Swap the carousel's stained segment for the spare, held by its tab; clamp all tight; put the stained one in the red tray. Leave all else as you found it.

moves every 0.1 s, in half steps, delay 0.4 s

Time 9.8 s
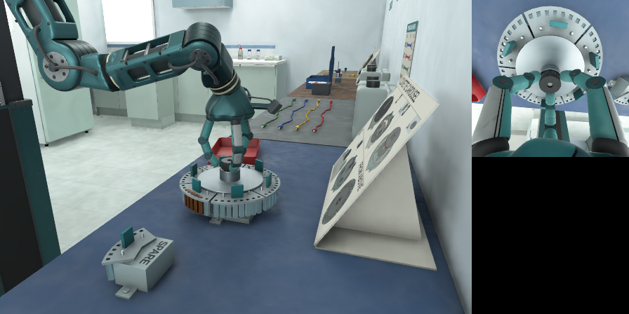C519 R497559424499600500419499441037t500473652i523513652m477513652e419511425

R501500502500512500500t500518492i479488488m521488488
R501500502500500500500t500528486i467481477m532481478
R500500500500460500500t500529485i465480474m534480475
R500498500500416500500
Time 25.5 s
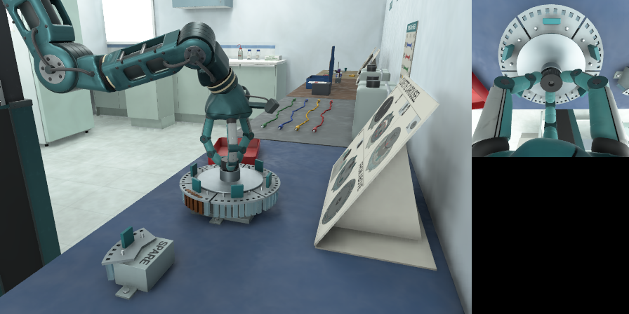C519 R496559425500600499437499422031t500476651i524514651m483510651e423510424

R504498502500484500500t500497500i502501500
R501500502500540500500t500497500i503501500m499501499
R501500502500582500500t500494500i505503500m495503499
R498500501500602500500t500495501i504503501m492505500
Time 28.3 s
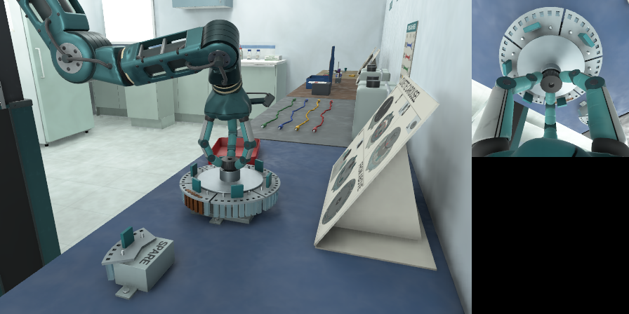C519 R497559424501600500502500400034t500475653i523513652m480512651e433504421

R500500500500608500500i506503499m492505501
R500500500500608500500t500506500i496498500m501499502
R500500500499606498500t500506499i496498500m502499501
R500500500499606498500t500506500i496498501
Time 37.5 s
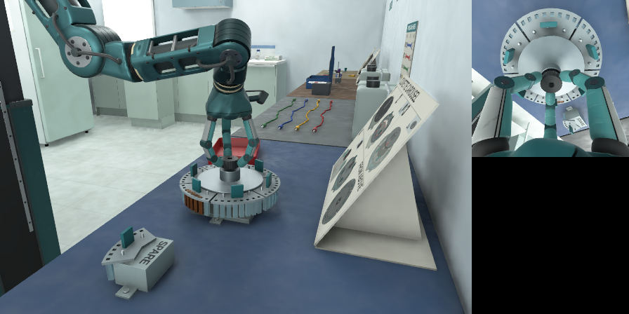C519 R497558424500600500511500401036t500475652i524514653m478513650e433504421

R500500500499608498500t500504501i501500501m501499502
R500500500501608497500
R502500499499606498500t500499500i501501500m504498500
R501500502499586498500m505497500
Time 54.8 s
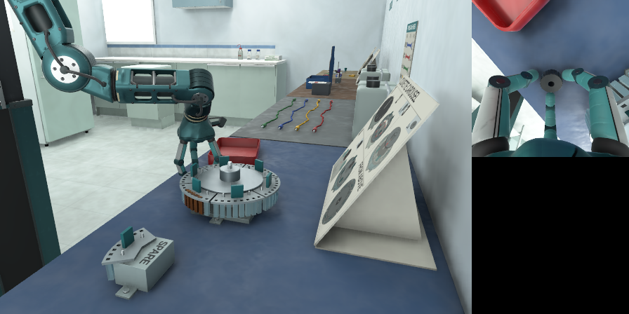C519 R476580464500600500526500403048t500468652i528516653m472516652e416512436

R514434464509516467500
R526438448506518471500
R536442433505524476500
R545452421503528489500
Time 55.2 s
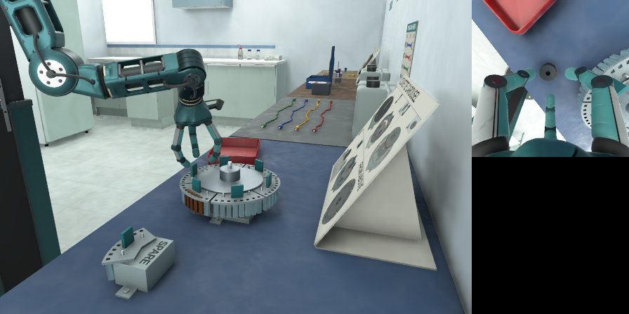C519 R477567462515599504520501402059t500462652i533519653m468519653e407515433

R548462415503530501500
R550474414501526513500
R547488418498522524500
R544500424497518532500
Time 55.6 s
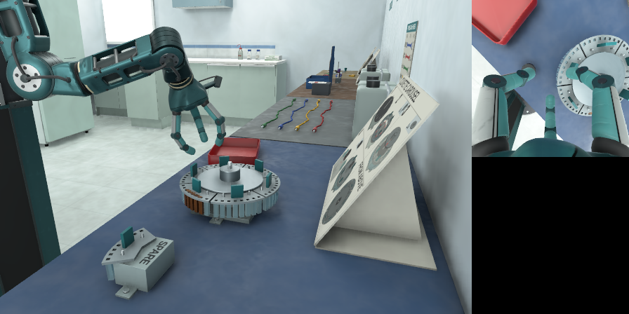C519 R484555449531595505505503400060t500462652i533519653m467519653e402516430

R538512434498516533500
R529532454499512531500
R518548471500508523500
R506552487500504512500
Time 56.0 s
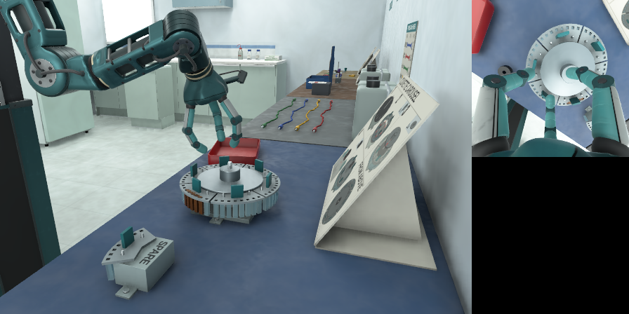C519 R493552432517598501488503401060t500462652i533519653m467519653e418512426

R502544496t500503500i497498500m503499500
R498530501500500500500t500505500i495497500m504497500
R500514500
R500504500t500505500i495497500m504497500
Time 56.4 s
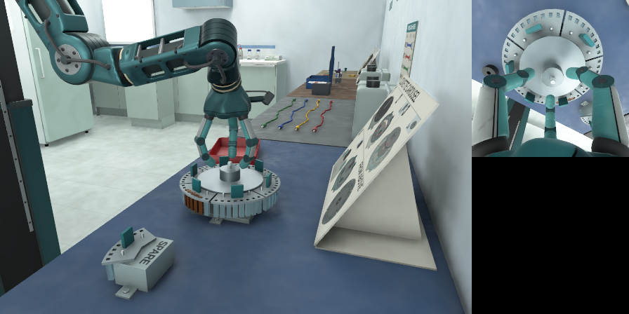C519 R497561424500600500481500402060t500462652i533519653m467519653e429507422

Rt500505500i495497500m504497500
R500500500t500505500i495497500m504497500
R500500500t500505500i495497500m504497500
Rt500505500i499500499m504497500
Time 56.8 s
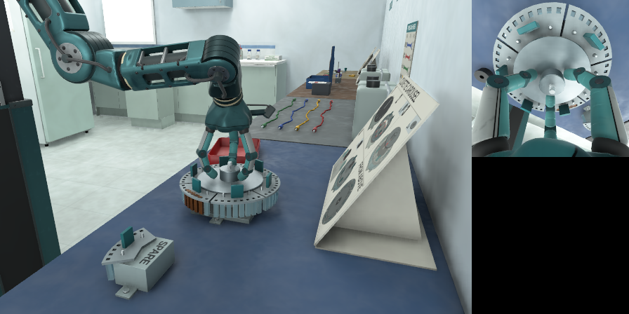C519 R497565425500600500481500402049t500467652i529516653m471517652e429506422

Rt500505500i500500499m502499500
Rt500505498i491495496m507496497
Rt500515493i476486489m520488490
R500498500t500520490i469482484m527485485
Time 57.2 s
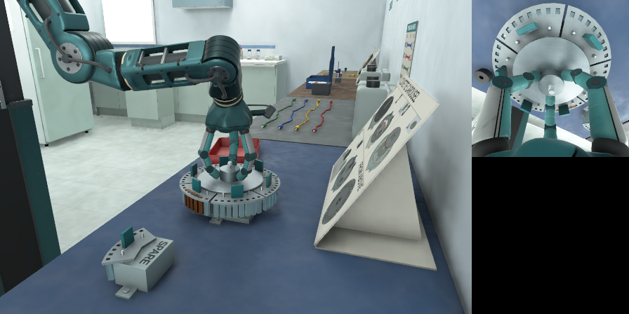C519 R497565424500600500481500402040t500473653i526515653m475514653e429506422

R500480500i471484484
R500458500i472484485
R500444500t500522489i469482482m529484483
R499438498t500521490i470483483m528484484
R500432488500508500500m528485484
R502430471500516500500t500523488i467481480m531483481
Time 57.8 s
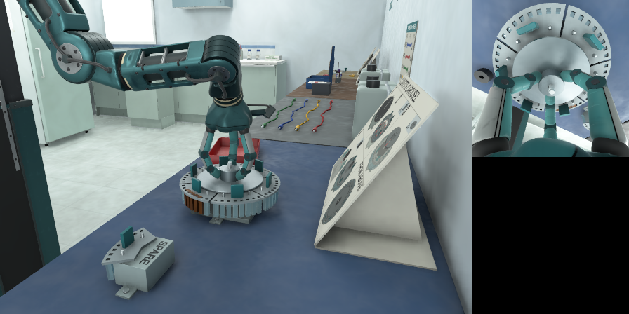C519 R497563424500600500481500402037t500475652i524514652m477513652e429507422

R506442441500524500500t500526486i464480477m534481478
R506460414500530500500t500527485i463479475m535480476
R508482401500536500500
R508498405500538500500m535481476
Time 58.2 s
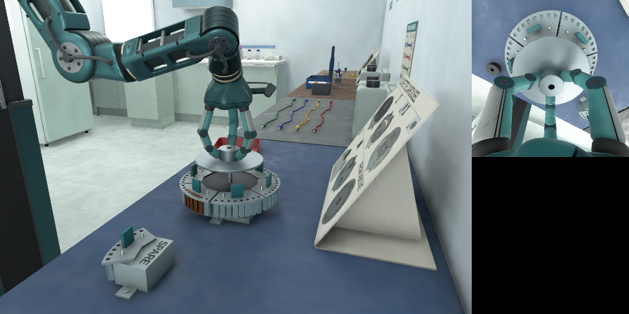C519 R497550423500600500478500403036t500475652i524514652m477513652e430506420

R506510414498538501500
R505518421498536501500
R505528428500536500500
R506536430499538498500
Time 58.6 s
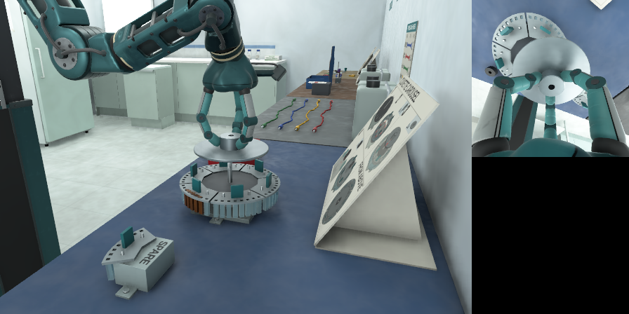C519 R498543406500600501456501410036t500476651i524514652m477513652e432504413

R505546433497538499500
R506556434497538499500
R505572440499536498500
R504584451499534498500
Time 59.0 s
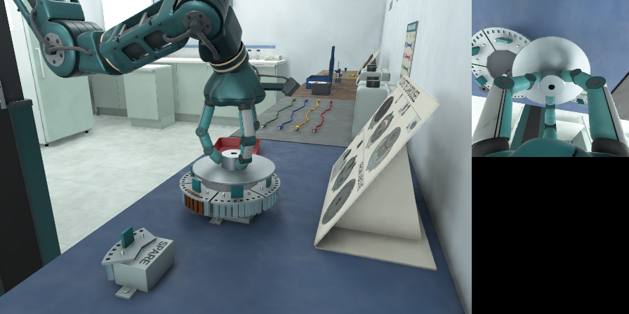C519 R499548390500600501434500425036t500476651i524514652m477513652e431502407

R502590467500530500500i463479476m535481476
R502584483499524498500i463479476m535481476
R499566494497514499500i463479476m535481476
R500546500t500521490i471484484m528485484
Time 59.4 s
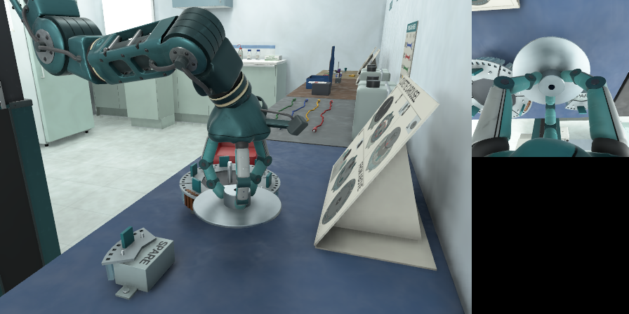C519 R501562376500600501417500445036t500476651i524514652m477513652e431500403

R501524502t500507497i489494496m510495496
R501512502t500499500i501500500m499500500
Rt500499500
Rt500499500i501501500m499501500
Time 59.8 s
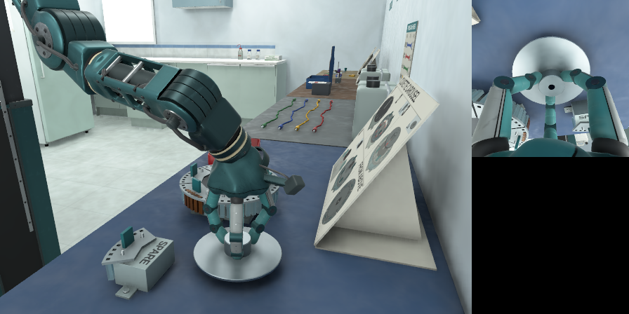C519 R501578373499600500409500458036t500476651i524514652m477513652e434498400

Rt500498500i501501500m499501500
Rt500495500i504502500m496502500
Rt500493500i504503499m495503499
Ri503502500m496502500
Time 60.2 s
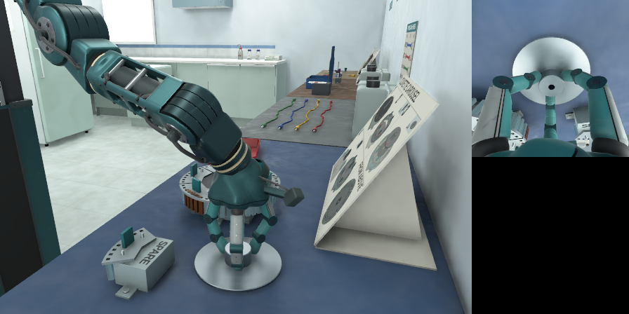C519 R501580373500600500410500457041t500473652i526515653m475514652e435497400

R498496501m498501500
R498478501
R500460500498500497500t500502501i498499500m502499500
R496456505492498486500t500507501i493496500m507496501
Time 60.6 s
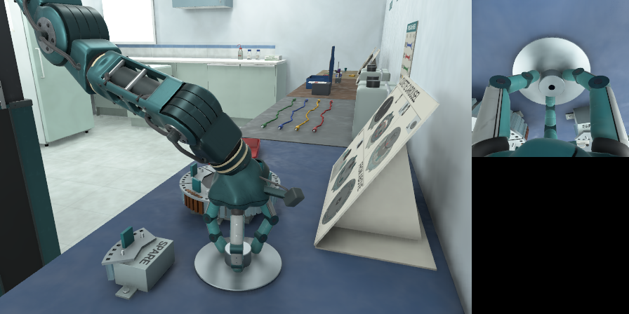C519 R501580373500600500410500457050t500468652i529517652m471517652e435497400

R490462510485498474500t500511501i489494500m510494501
R486468520483496466500t500512500i489494500m510494500
R483470523482496464500t500505498i495497498m505497498
R481472527482496464500t500514494i483490492m517490491
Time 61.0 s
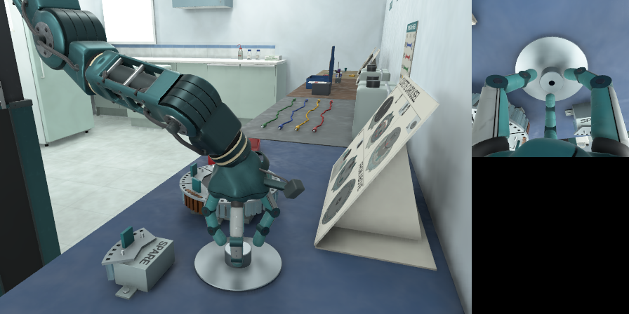C519 R501575373502600499410501457051t500467652i530517653m471517652e429502403

R479472533482494464500t500501500i498499500m502499500
R475468540484492463500t500509497i489493495m511494495
R467464551486490467500t500514494i483490490m516490490
R458456568489486476500t500499501i501501501m499501501
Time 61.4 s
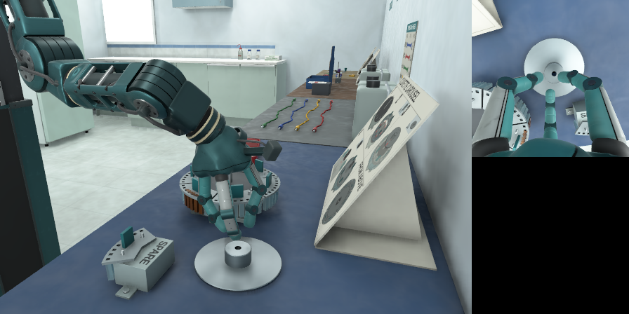C519 R499568376525596487413516454027t500478652i519511652m481511652e413512415

R453450582492482491500t500502500i496498500m503498500
R451454588491484508500t500490505i510506506m490506506
R454464589484490521500
R460478579476498526500
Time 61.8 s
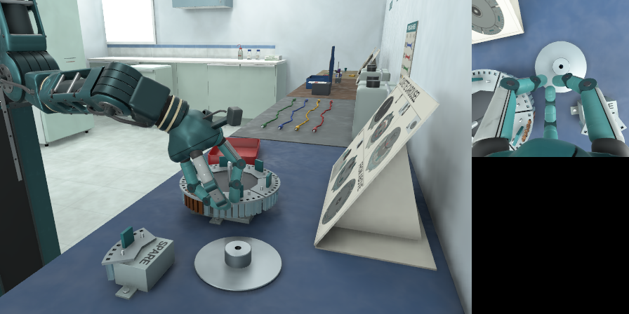C519 R493560385548585479421531446000t500491647i506503646m494504646e395516427

R465492564472502523500
R477512543475502517500
R488526523480502509500
R496522509489502504500
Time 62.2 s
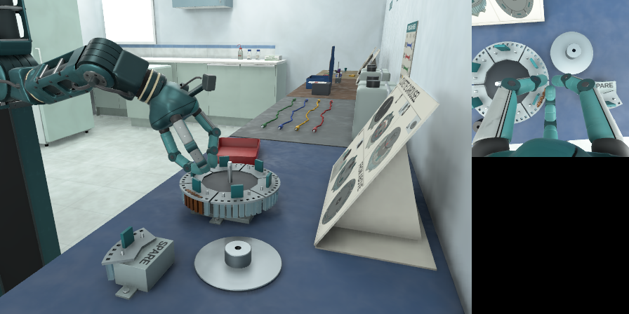C519 R483551403544586475425520437017t500482652i514508652m486508651e384516433

R499510503
hold
hold
R499520498
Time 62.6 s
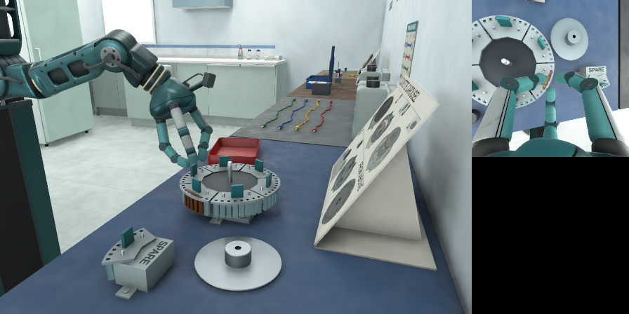C519 R479554411534585459423501436021t500481653i516509652m484509652e381516432

R499538498
R499546498499500503500
R500542500t500503500i498499500m502499500
R502528499500500500500t500505500i496498500m504498500
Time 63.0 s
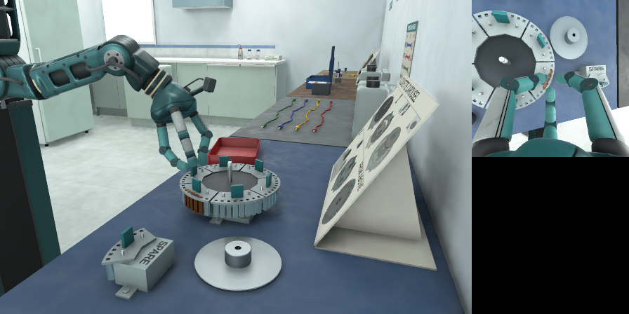C519 R479555411534585459423500437021t500481653i516509652m484509652e381516432

R500514500t500505500
Rt500505500i496498500m504498500
R498502501t500505500i496498500m504498500
Rt500501500i496497500m504498500
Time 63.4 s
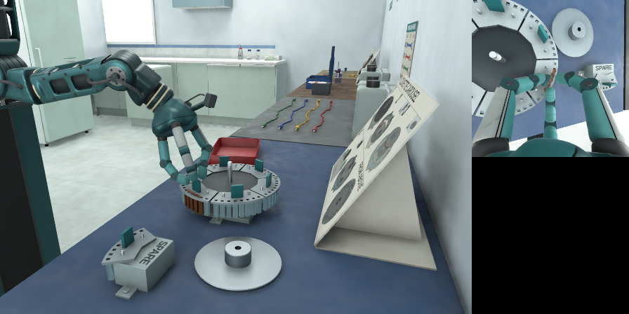C519 R479564410533585459423499437020t500482653i516509652m484509652e381516432

Ri500500499m504498500
Rt500507497i493496496m506497497
Rt500518491i482489488m517490489
Rt500527484i472484479m526485478
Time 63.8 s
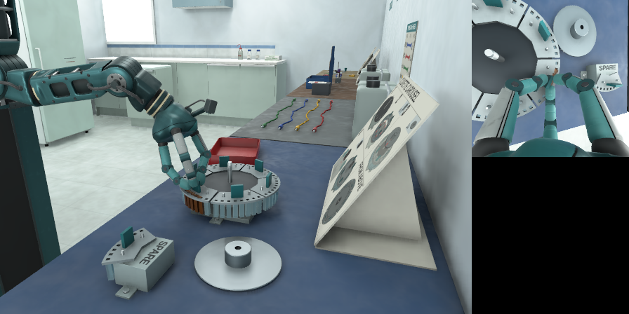C519 R479565410533585459423500437011t500487653i512507653m488507652e380516432

Rt500528482i472484478m527484477
R500496500t500529481i476485480m524485479
R500478500t500528482i477486480m523486480
R500454500i477485481m523485480
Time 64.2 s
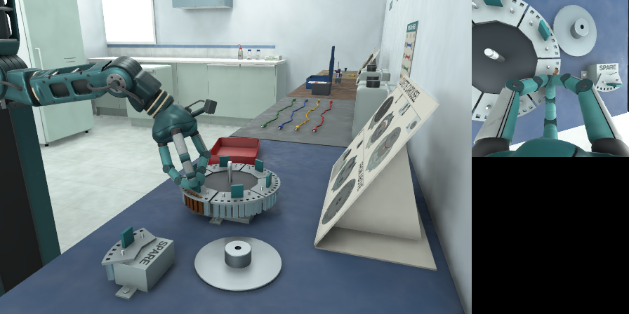C519 R479565410533585459423500437004t500487653i507504651m493504651e380516432

R501438502500498500500i477485481m523485480
R506432506500496500500i478485481m522485481
R523428524500494500500i478485481m522485481
R542428545501490502500i478485481m522484480
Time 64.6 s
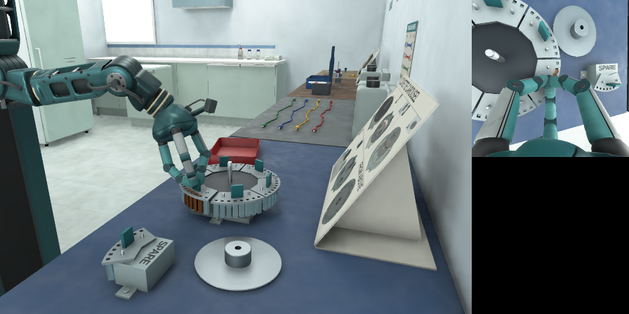C519 R479562410533585459423500437001t500487653i506503650m494504650e381516432

R558444566503488501500i478484482m522484481
R570464577503486501500i479484482m522484481
R574488584503482501500i479484482m521484481
R575500586502480499500t500529481i479484482m521483481
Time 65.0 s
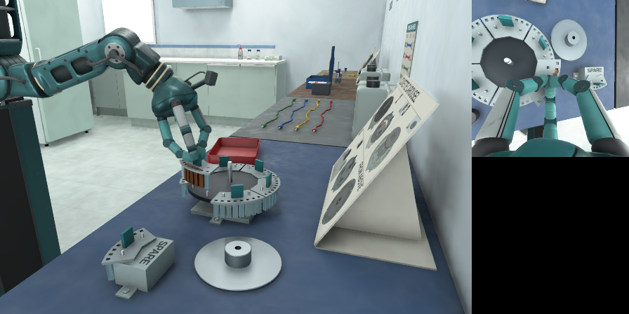C519 R482548414535585460425500434001t500487653i506503650m494504650e387517431

R571514584502480499500t500528482i474485478m525486478
R570522582502480499500
R569534580501480497500
R568546578502482496500
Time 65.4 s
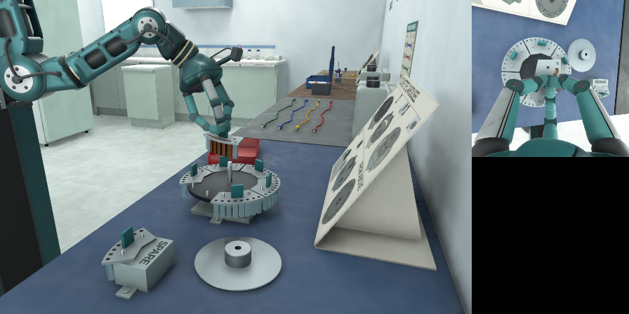C519 R496542430538586465433500426001t500487653i506503650m494503650e402516432

R561560571502484496500
R554572561501486497500
R539584544502486499500
R524586525502490499500
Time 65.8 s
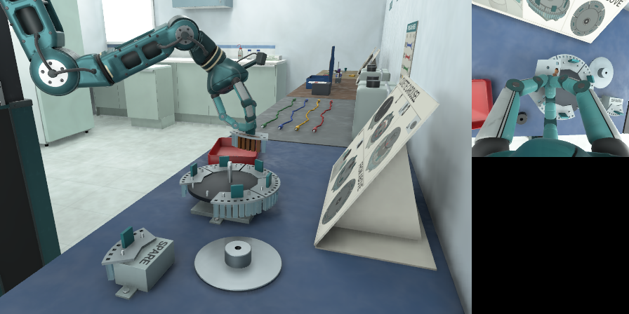C519 R511547447543585471443501418001t500487653i506503650m494503650e414513437

R510572510
R501550502501498497500t500522488i480489485m519489485
R499528498t500508497i493496496m507496496
R498514497t500499500i501500500m499500500
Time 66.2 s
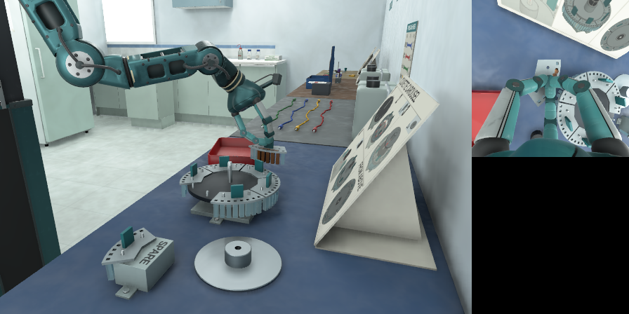C519 R521562459546585476451501413001t500487653i506503650m494503650e423509440

Rt500499500i501501500m499501500
R499502498t500499499i502501500m498501500
Rt500499499i502501500m498501500
Rt500496499i506503500m495503500
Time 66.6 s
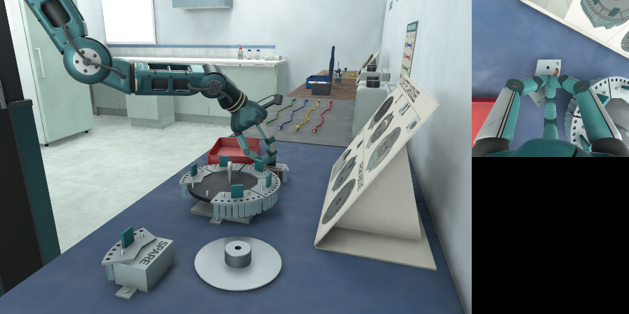C519 R522571460548585476453502412002t500486654i506504650m494504650e424509440

Rt500494499i509505501m492505501
Rt500496499i508505502m492504502
hold
Rt500501500
hold
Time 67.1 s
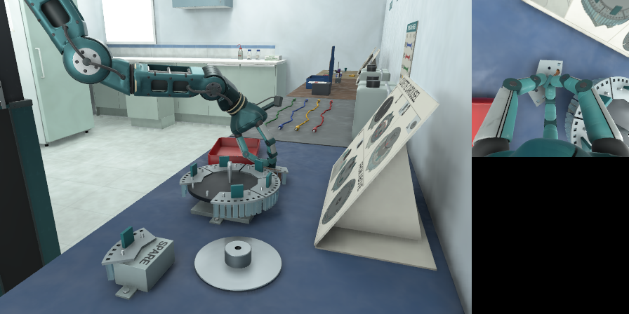C519 R522572460548585476453502412011t500482653i510506650m490506650e424509440

R500498500t500499500i502501500m498501500
R500482500t500499500
R499460498503500501500
R488444484513504499500
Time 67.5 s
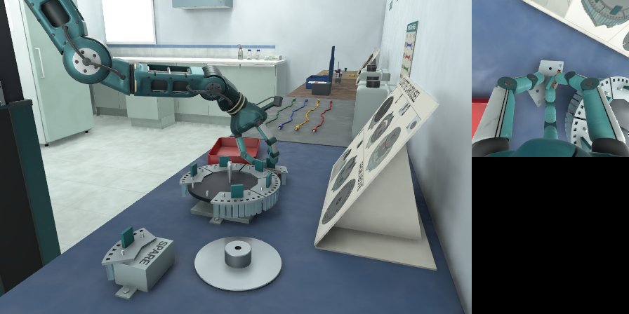C519 R522572460548585476453502412023t500479652i517510652m484510652e424509440

R475440464526508497500
R460448442532514495500
R449456428534518494500
R442470420533522493500
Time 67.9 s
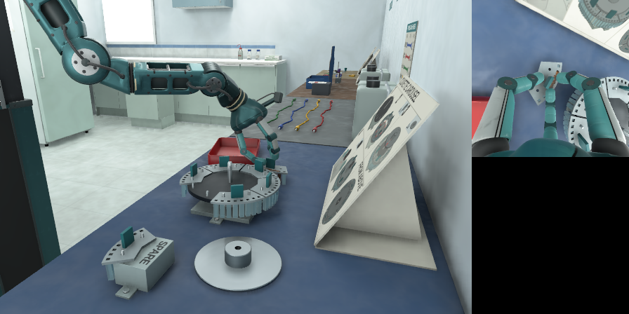C519 R522566459548585478453504412026t500479652i518511652m482510652e421510439

R440476417530524492500
R440482417525528491500
R440486419523532492500
R441490421518536492500
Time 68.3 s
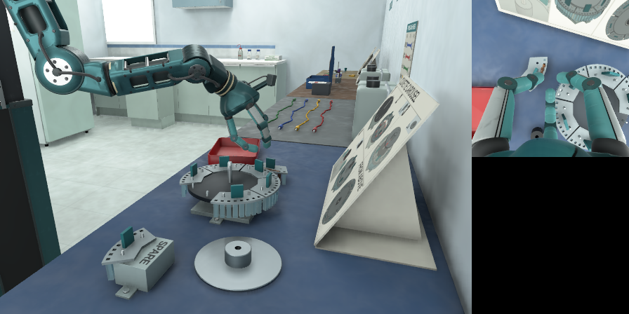C519 R513556448549587492444525421026t500479652i519511652m482511652e407515432

R443492422515536494500
R445494425513538495500
R445496425511538496500
R446496427511538498500
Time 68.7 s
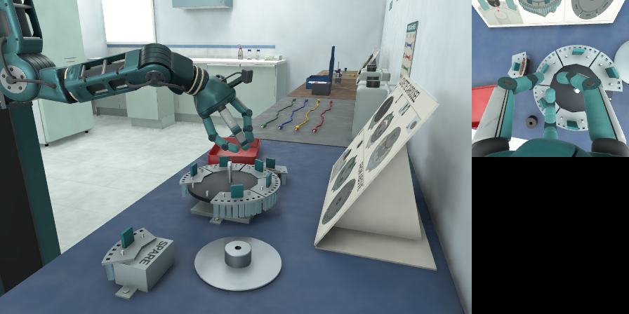C519 R501552431554584498432542440026t500479652i519511652m482511652e391517431

R446498427510540501500
R447498429508540507500
R448500426508538509500
R448500426510536513500
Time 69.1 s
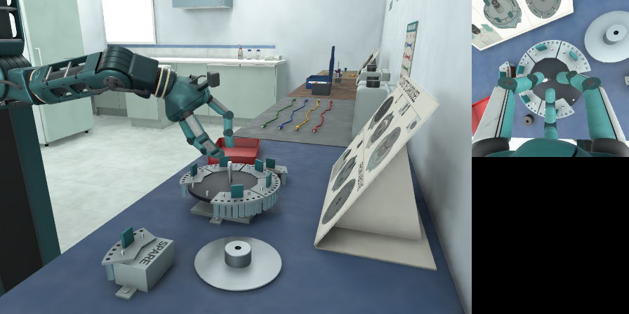C519 R489551415556583491421550464026t500479652i519511652m482511652e379516434

R448502426510534517500
R449504428512532521500
R452506428514530524500
R455508429516526528500
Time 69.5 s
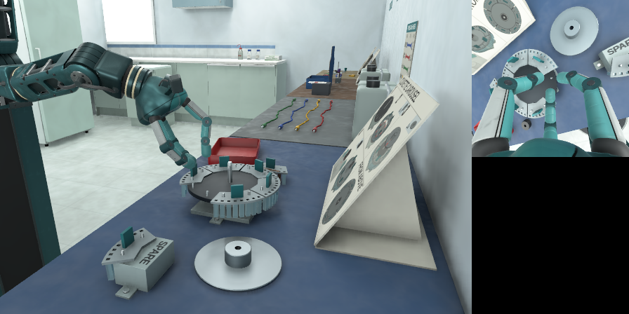C519 R478550400549586483413548490026t500479652i519511652m482511652e376515438

R457510433517524529500
R459514436519522528500
R462520441520520527500
R471528454518514524500
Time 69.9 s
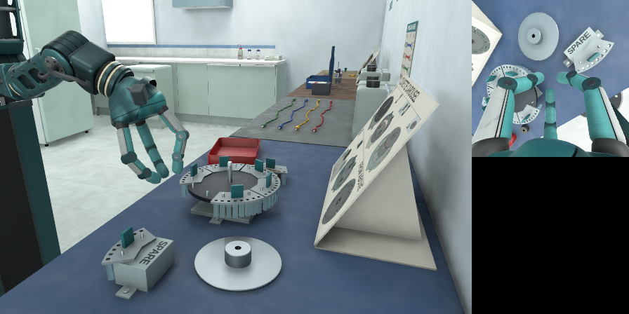C519 R467551385532593483407534514026t500479652i519511652m482511652e383516437

R481534472513510518500
R490526487506506510500
hold
R500500500
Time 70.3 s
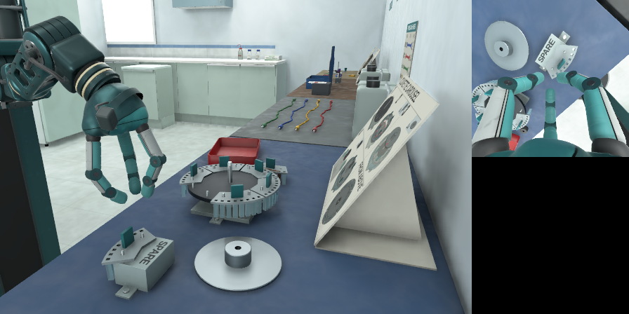C519 R458555373511599494406513532026t500479652i519511652m482511652e392517428

hold
R500502500
R500516500
R501534502
